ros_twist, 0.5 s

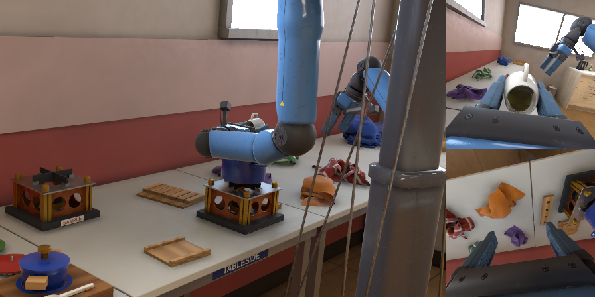R 417 -213 273, 39 16 -91, -38 93 1, 94. L 431 72 281, 41 -91 8, -91 -41 0, 57. Base. Camera -1047 978 613, 86 -46 -23, -46 -89 7

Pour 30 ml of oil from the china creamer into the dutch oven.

right_twist: {linear: {x: 0.000, y: 0.000, z: 0.000}, angular: {x: 0.00, y: 0.00, z: 0.00}}
right_gripper: {position: 0.094}
left_twist: {linear: {x: 0.000, y: 0.000, z: 0.000}, angular: {x: 0.00, y: 0.00, z: 0.00}}
left_gripper: {position: 0.047}
cmd_vel: {linear: {x: 0.000, y: 0.000}, angular: {z: 0.000}}
